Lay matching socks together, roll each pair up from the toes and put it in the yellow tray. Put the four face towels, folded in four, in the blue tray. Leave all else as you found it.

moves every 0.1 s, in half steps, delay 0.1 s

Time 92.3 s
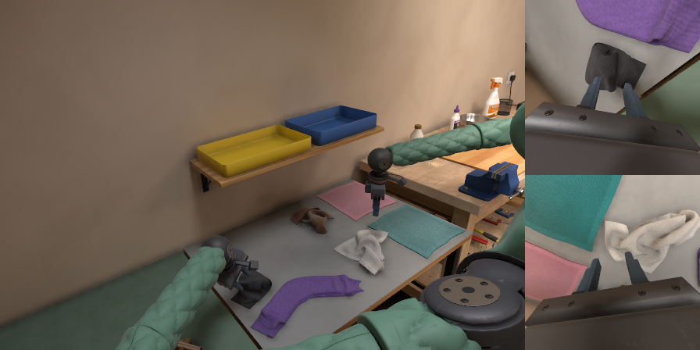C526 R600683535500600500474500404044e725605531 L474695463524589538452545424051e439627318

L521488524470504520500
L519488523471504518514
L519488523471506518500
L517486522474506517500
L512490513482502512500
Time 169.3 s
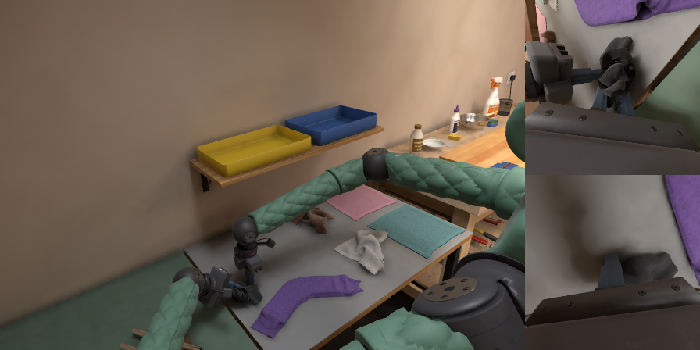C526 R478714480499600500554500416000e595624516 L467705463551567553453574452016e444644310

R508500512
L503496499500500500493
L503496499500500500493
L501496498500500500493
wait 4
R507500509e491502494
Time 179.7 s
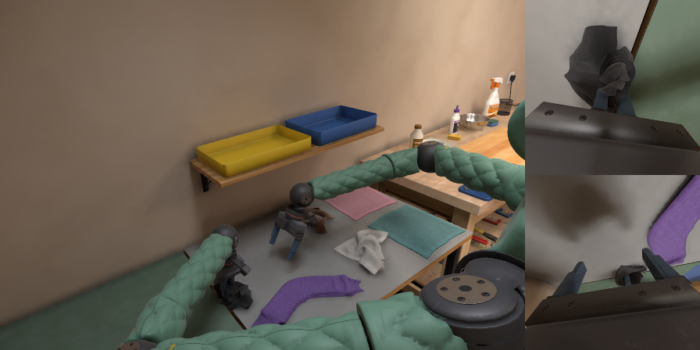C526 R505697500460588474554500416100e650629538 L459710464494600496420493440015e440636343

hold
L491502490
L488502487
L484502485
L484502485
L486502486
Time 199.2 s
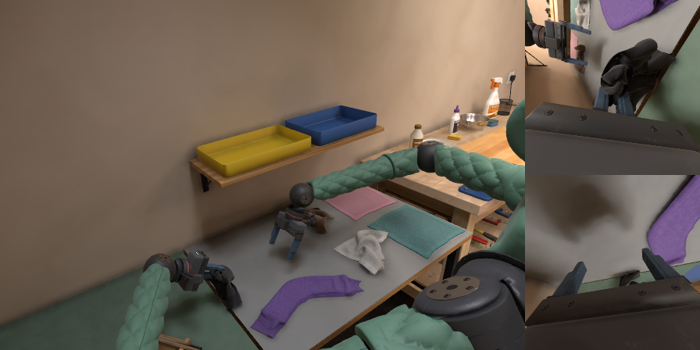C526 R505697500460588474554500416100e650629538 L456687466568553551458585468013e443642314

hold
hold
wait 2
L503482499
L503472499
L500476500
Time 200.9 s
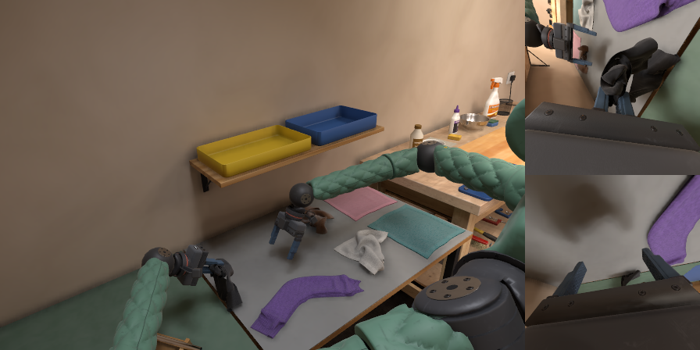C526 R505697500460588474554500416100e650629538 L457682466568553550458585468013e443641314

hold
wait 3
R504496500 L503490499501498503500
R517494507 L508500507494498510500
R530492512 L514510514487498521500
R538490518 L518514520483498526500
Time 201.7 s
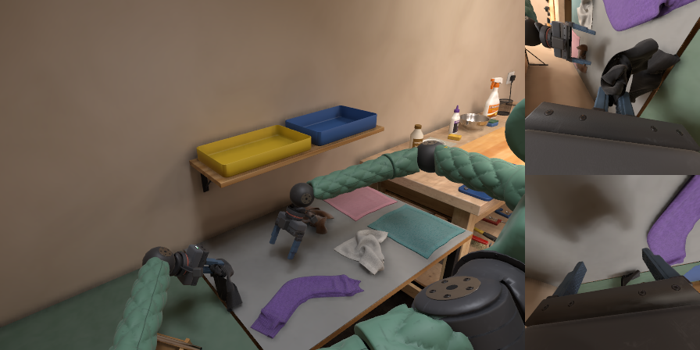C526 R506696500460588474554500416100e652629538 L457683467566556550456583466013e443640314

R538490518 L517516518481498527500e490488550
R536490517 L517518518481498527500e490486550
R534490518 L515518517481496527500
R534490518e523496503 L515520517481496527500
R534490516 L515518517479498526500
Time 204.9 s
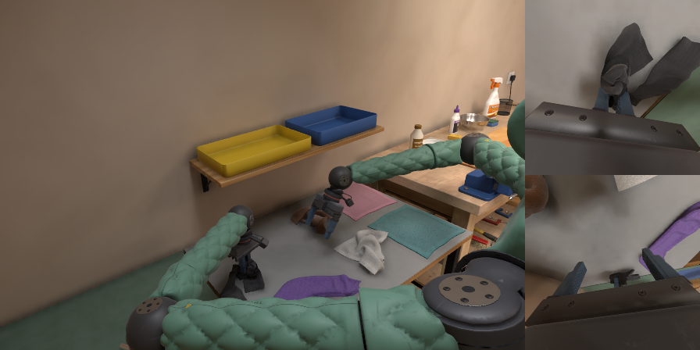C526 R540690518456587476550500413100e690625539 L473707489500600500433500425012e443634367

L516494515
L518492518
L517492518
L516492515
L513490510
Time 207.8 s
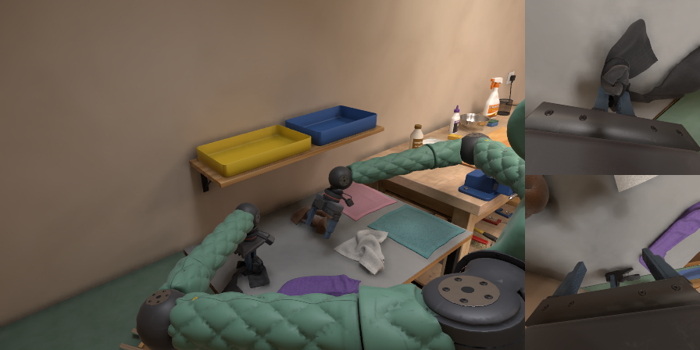C526 R540690519456587476550500413100e690625539 L478709495499600499434499425013e445636374

L521490522
L521490522
hold
hold
hold
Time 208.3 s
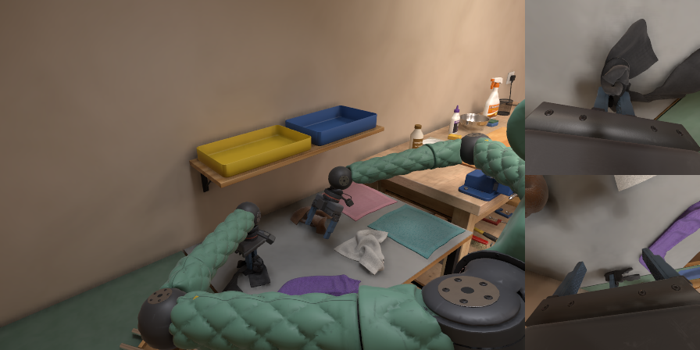C526 R540690518456587476550500413100e690625539 L478709495499600499434498425013e446637376

L522490520
L526490526
hold
L524488521
Le507502520
hold
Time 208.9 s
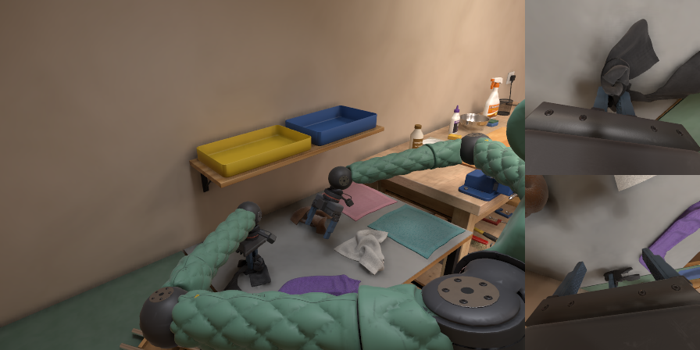C526 R540690518456587476550500413100e690625539 L479709496499600498435498424014e446637377

hold
hold
hold
hold
L525488523
L529488529
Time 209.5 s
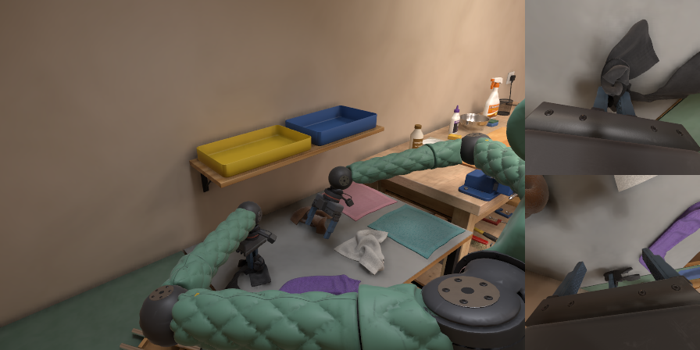C526 R540690518456587476550500413100e690625539 L479709497499600498435498424014e446636377

hold
hold
L520490515503504497494
L520490515503504497494
L520490515506506496494
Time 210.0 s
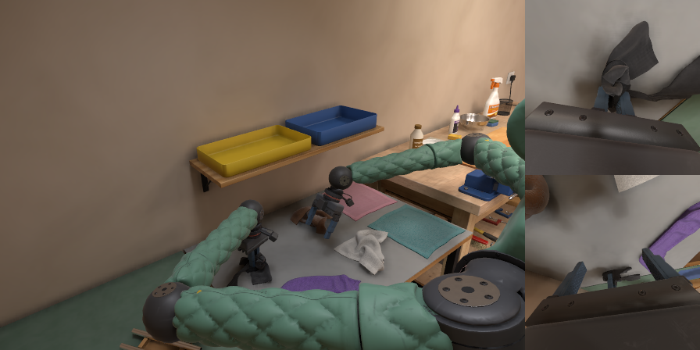C526 R540690519456587476550500413100e690625539 L481709499498600498435497424013e447636379

L518490514506506496500
hold
L519490516
hold
hold
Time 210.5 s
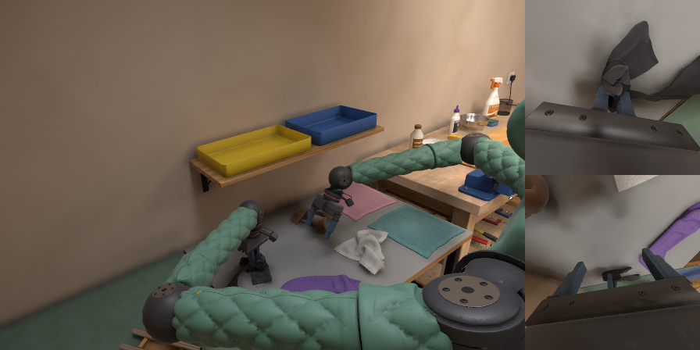C526 R540690519456587476550500413100e690625539 L481709499499600498435498424014e447637379

hold
L515488506515504489500
L512488498524504479500
L508488490529506475500
L505490487529504475500
L503490486529504475500e491522436
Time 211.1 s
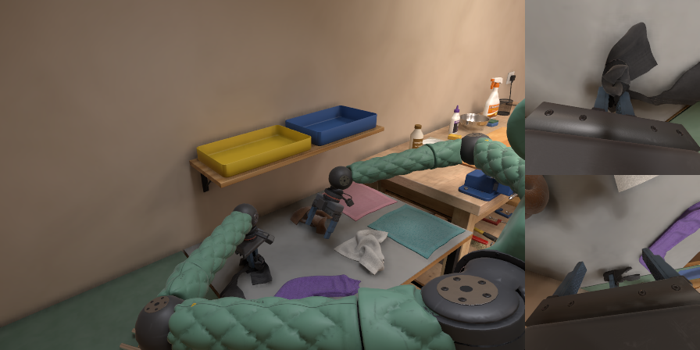C526 R541690519456587476549500413100e690625539 L481708497508599509435513425013e445639370

L501492487528504475500
L503494493528502475500
L505496498529502475500
L506498500530502473500
L506498500530502473500
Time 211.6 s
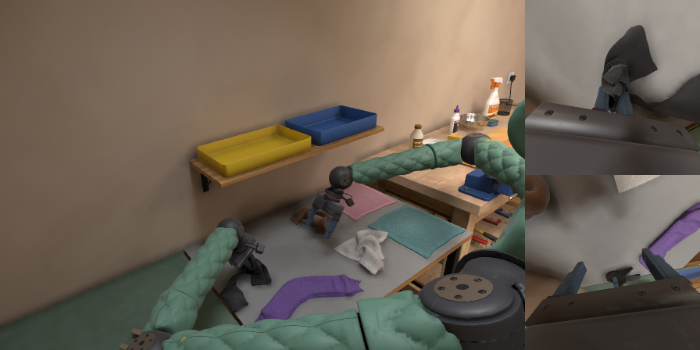C526 R541690519456587476549500413100e690625539 L480708494528591531439542433012e443644352

L506498502530500473500
L504496502530500473500
L504496502530500473500
L503498499530500473500
L503498499532500474500e519552473
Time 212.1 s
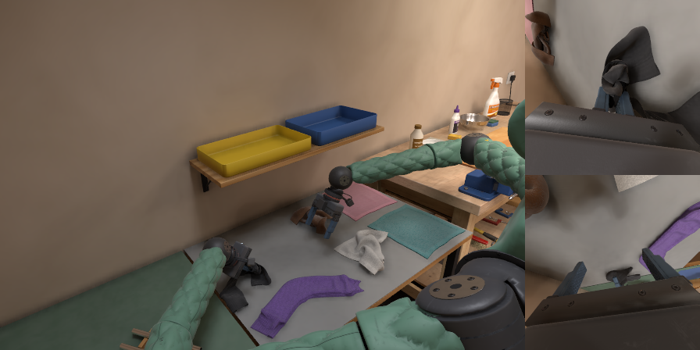C526 R540690519456587476550500413100e690625539 L480708493547572551452569446012e444653339

L503496499529500475500
L502496501519500484500
hold
hold
hold
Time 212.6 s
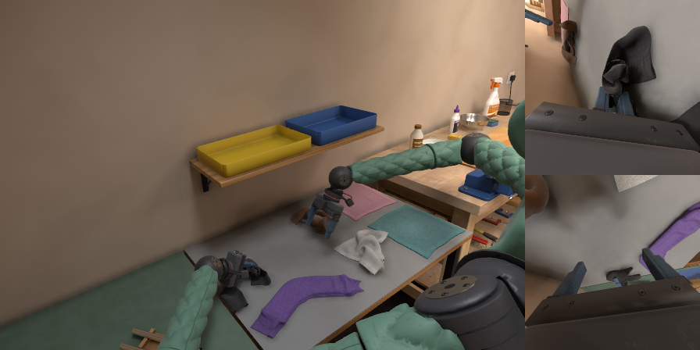C526 R540690519456587476550500413100e690625539 L479708493556553563464585460012e448661333

hold
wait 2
L514496512
L523498522
L520498519
hold
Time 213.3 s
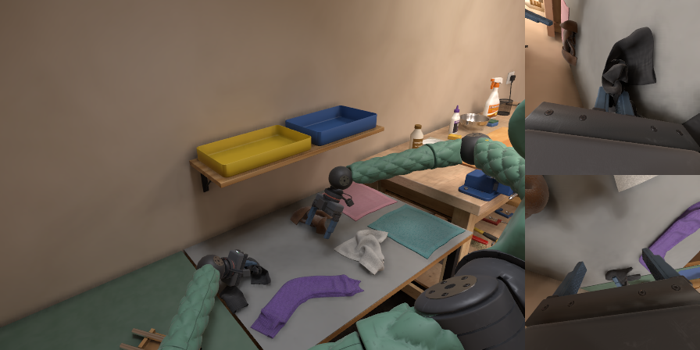C526 R540690519456587476550500413100e690625539 L481708495556553563464584460012e448662335

hold
hold
hold
L514496512
L520496519
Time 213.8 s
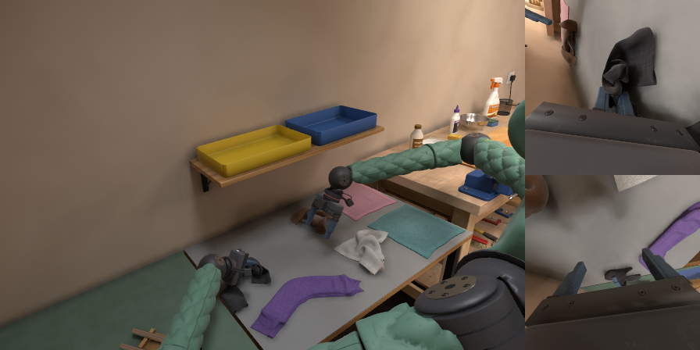C526 R540690518456587476550500413100e690625539 L481708495556554563464584460012e448662335

L519496516
hold
hold
hold
L518496514
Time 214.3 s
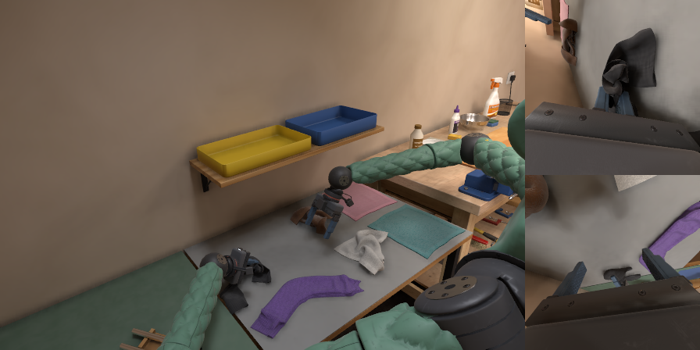C526 R540690518456587476550500413100e690625539 L482708497556554563464584460012e448662337

L522496520
L523494518
hold
hold
hold
L523496518
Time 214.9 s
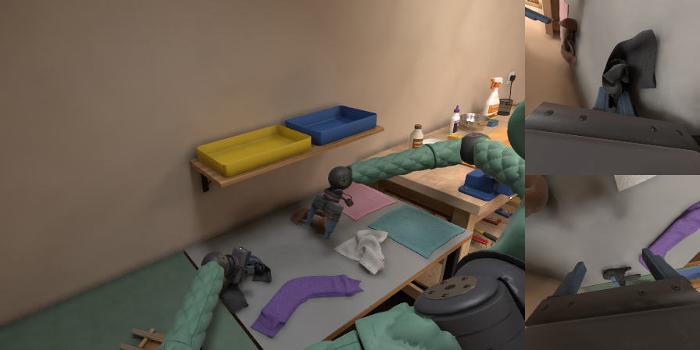C526 R540690518456587476550500413100e690625539 L483708498555554563464584459012e448662338

L526496521
L524494521
hold
hold
hold
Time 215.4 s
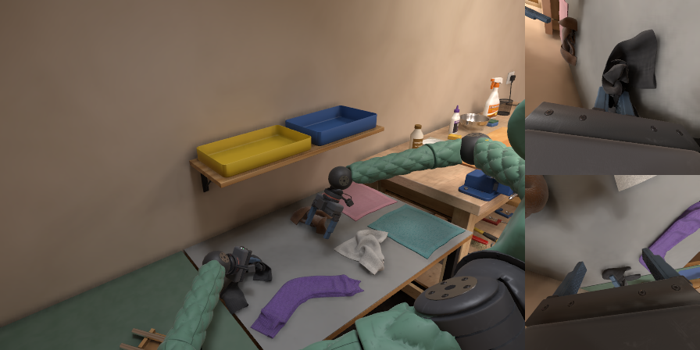C526 R540690518456587476550500413100e690625539 L483708499555555563464584459012e448662339

L528494520e507516531
L531494525e507516535
L530494523
hold
hold
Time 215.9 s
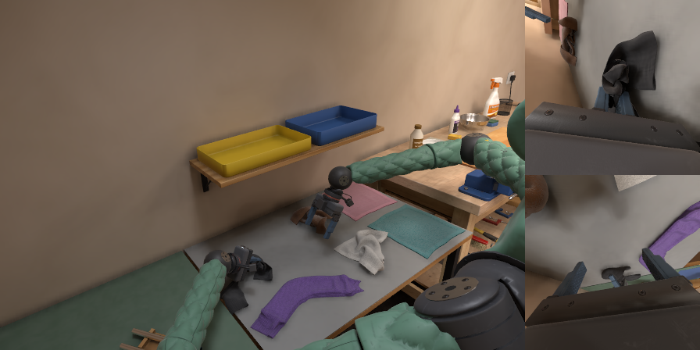C526 R540690518456587476550500413100e690625539 L484709500555555563464584458013e448661340

hold
L531492525
L534492529
L533494526
L530494523
hold
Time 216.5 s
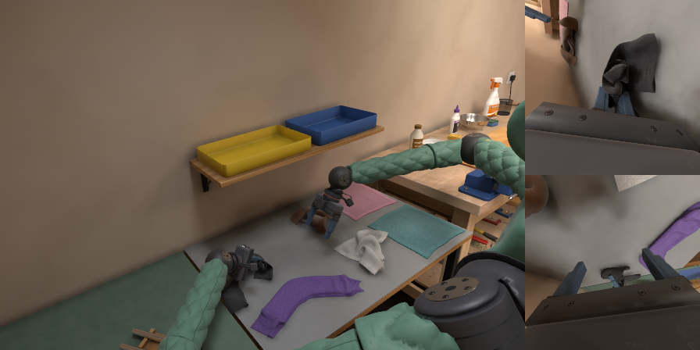C526 R540690518456587476550500413100e690625539 L485709501555555563465584458013e448662341

hold
L533492526
L537492530
L535494530
hold
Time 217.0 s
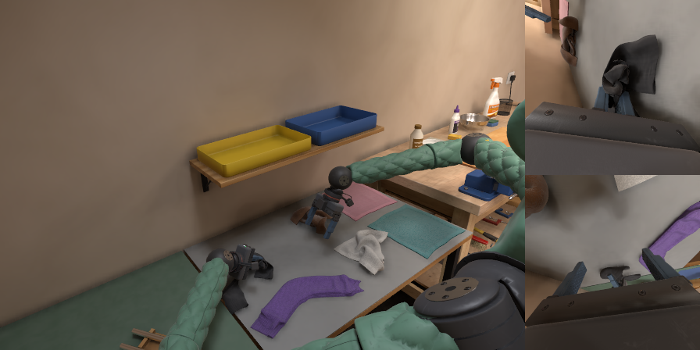C526 R540690518456587476550500413100e690625539 L486709502555555563465584458013e448662342

hold
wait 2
L536492528
L539492531
L537492530
hold
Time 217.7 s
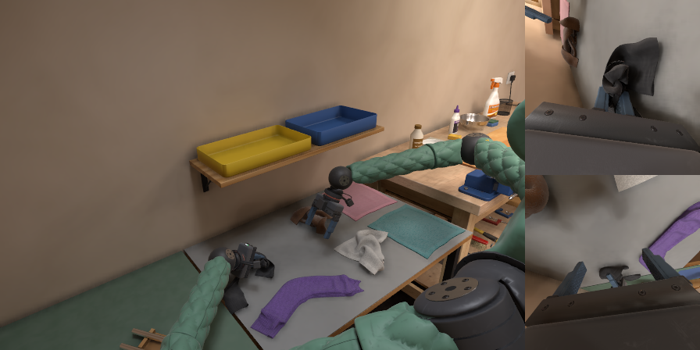C526 R540690519456587476550500413100e691625539 L488709504555555563464584459013e448662344

hold
hold
L524494514494506504500
L520496508482508512500
L517494507476508516500
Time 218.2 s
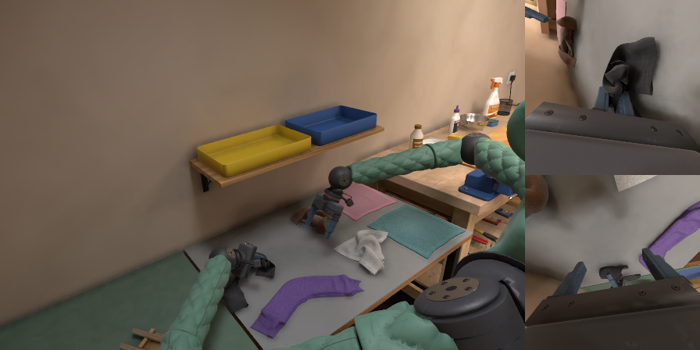C526 R540690518456587476550500413100e690625539 L487709503554559561462581455013e448661344

L514496503476508516500
L511494500475508518500e493466553
L508494497474506517500e494466552
L506494496474506517500
L505494493474506517500
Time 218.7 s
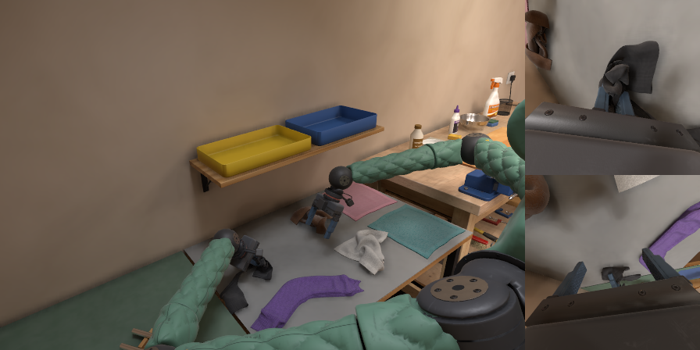C526 R541690519456587476549500413100e690625539 L486709500545579542449561439012e444650352

L503494493474506517500
L501494492475506518500
L504496495481514520500
L507498499489524521500
L508500501494528521500e506486548
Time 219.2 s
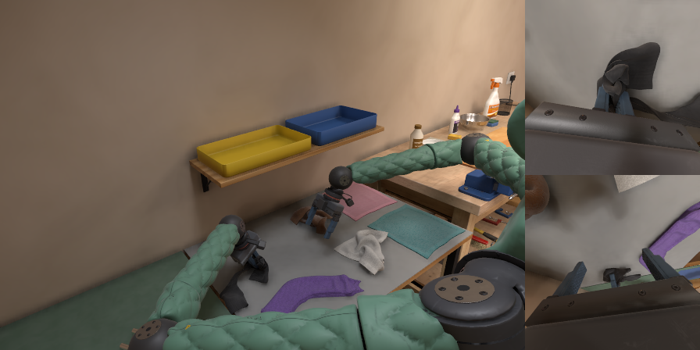C526 R541690519456587476549500413100e690625539 L484709498532592522436538433012e444643361

L507498503495528522500e506486543
L507500503495530522500e507486546
L509500504495530522500
L509498504494530521500
L509498506495530522500
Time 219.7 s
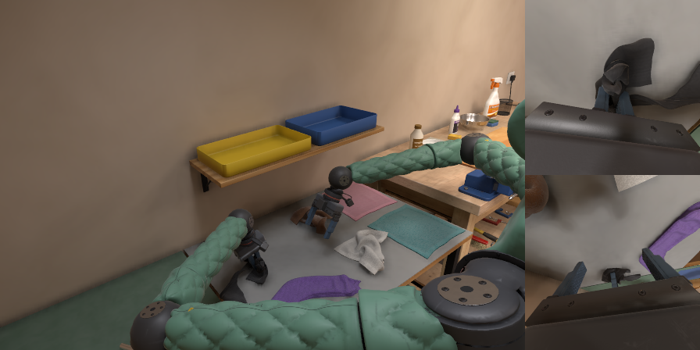C526 R540690518456587476550500413100e690625539 L484710497518598512417522449012e444638368

L509498506500536515500
L509498504503540508500
L507496503505542504500
L507496503505544504500
L509496504505544504500e505500519
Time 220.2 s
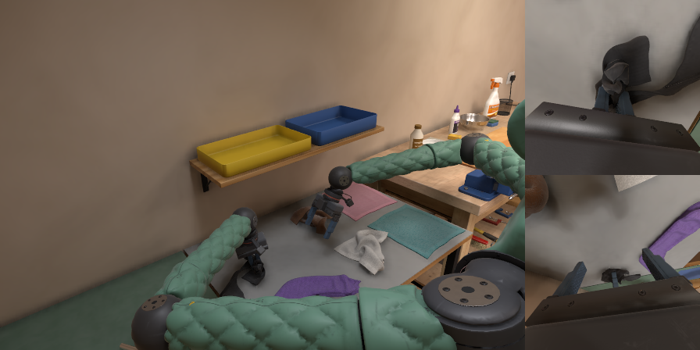C526 R540690518456587476550500413100e690625539 L482710496512599509404514476012e444636370

L509496504505544504500e504498517
L509494504505546504500e504498517
L509494506505546504500e505504515
L509494506505544504500e505504515
L510494506507546505500e505504515
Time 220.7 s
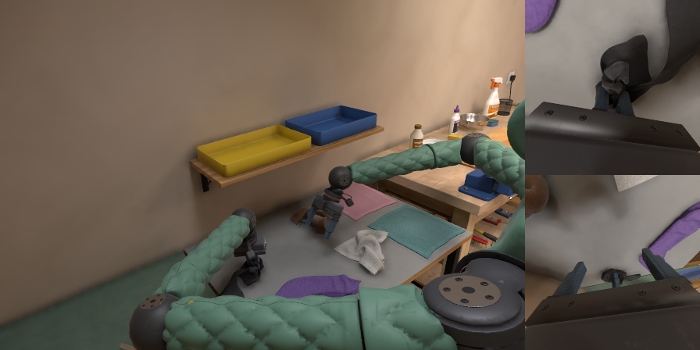C526 R540690518456587476550500413100e690625539 L481711495511599508401511511012e444635370

L510494506507546505500e504498517
L511494505506546502500
L510494506506546502500
L510494506507546505500
L510494506507546505500
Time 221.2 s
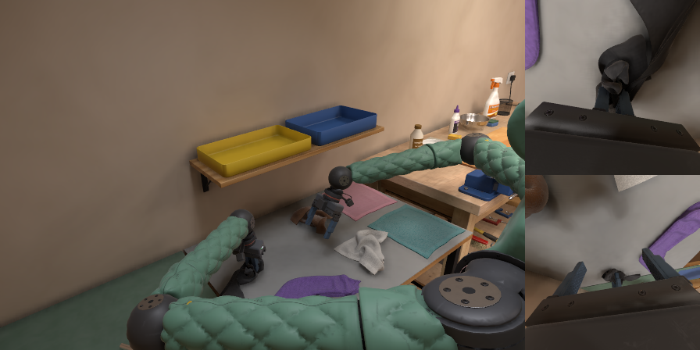C526 R540690518456587476550500413100e690625539 L480711493511599508411507544012e443634369

L512494507506544502500
L513494510504532502500
hold
hold
hold
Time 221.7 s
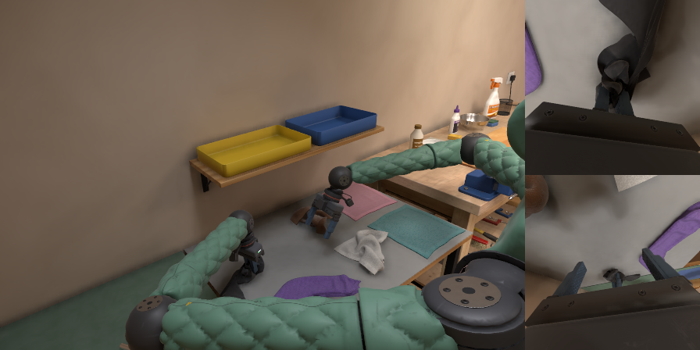C526 R540690518456587476550500413100e690625539 L479711493511599508421504562012e443634368

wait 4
L515494510504522502500
L512494507506538502500
L512494507507544503500e504500517
L512492507507544505500e504500517
L512492507505544504500e504500517
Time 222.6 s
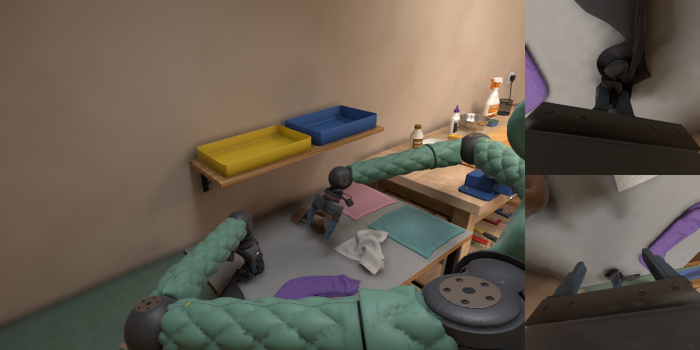C526 R540690518456587476550500413100e690625539 L479711492511599508435501576011e443633367

L511492509506544502500e505502519
L511492509506544502500e504502517
L511492509507544503500e504502517
L511492509507544505500
L511492509507544505500
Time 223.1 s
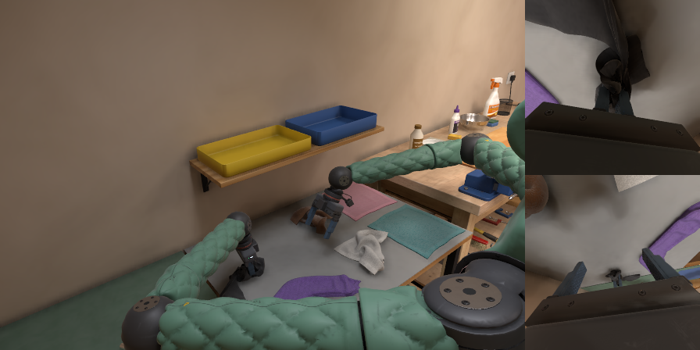C526 R540690518456587476550500413100e690625539 L478711491512599508462497593011e442632366

L513492510507544503500
L511492509507546503500
L511492509507546505500
L513492510507544505500
L513492510507544503500
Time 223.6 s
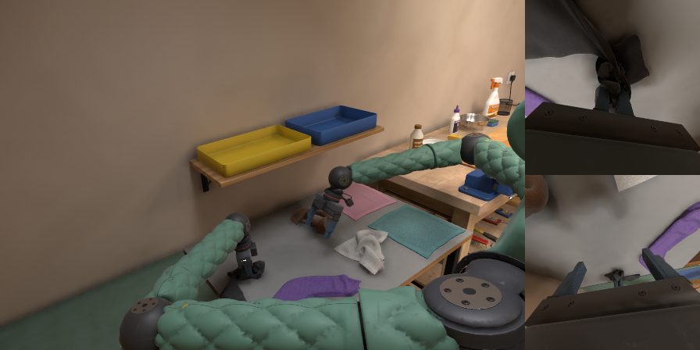C526 R540690518456587476550500413100e690625539 L476711489511599508494493600011e442632364

L513492512507546503500
L513492512507546503500e503496519
L513490512507546503500
L513490512507548503500
L513492510509548504500
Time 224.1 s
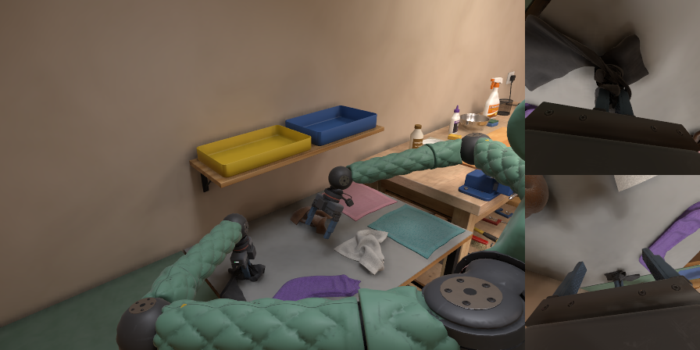C526 R540690518456587476550500413100e690625539 L475711488512599508526489596011e441630363

L513490510509546504500
L513490512509546504500
L513492512509548504500
L513492512509548504500
L513490510509546504500
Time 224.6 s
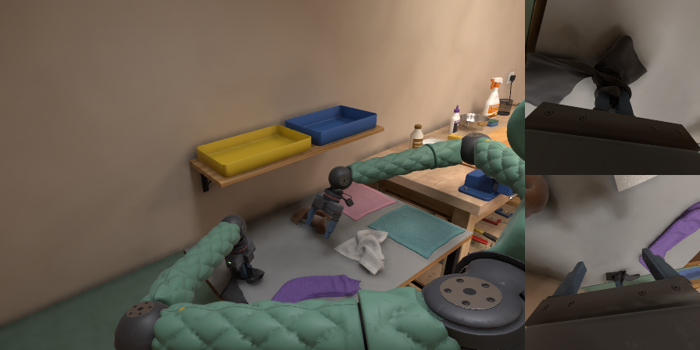C526 R540690518456587476550500413100e690625539 L474712487513599509557486581011e441631361

L513490510509546504500e503502514
L513490512509548504500e503502514
L513490512509546504500e503502514
L513492512509546504500e504506517
L514492512510544502500e504506517
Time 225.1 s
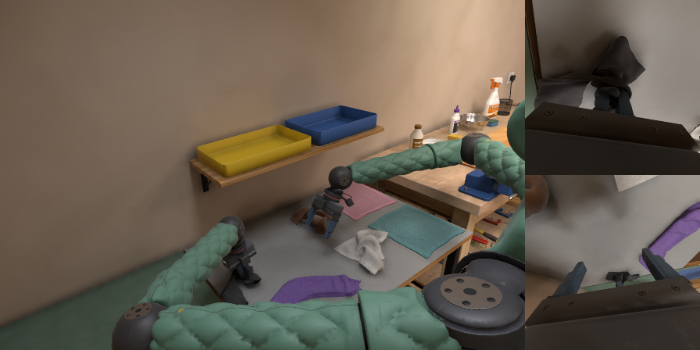C526 R540690519456587476550500413100e690625539 L473711486513599509580484557011e441630360

L516492513508534501500e504504521
L516490515506520502500e504504521
hold
hold
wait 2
L508482507509506493500
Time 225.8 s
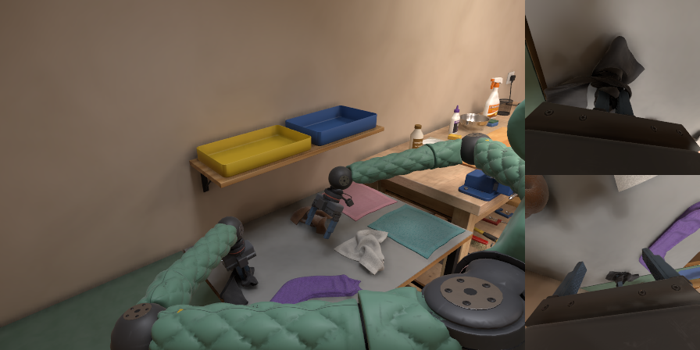C526 R540690518456587476550500413100e690625539 L473711485514599509587483546011e441630359

L499472497515502484500
L493466491517500479500
L492464488515496478500
L492464488516494476500
L494464489515494474500
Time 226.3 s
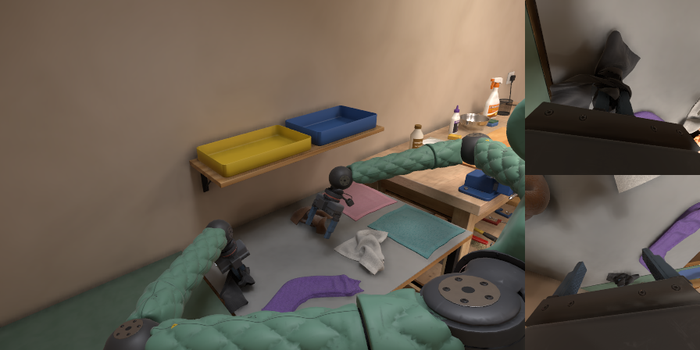C526 R541690519456587476549500413100e691625539 L470707482526595518582468548011e439631349

L495464491516494472500
L493466491516492472500
L493466491516492472500e502514468
L492466488516492472500e503516471
L491464490517492470500e504520474
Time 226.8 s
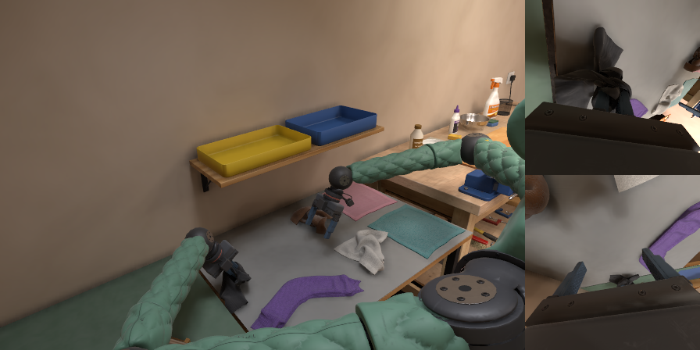C526 R540690519456587476549500413100e690625539 L467701479546583531567445550011e439633336

L488464487514492471500e505520472
L486468488514492471500e506524481
L482474486513492469500e507526483
L478476485513494469500e507528488
L476474484512494470500
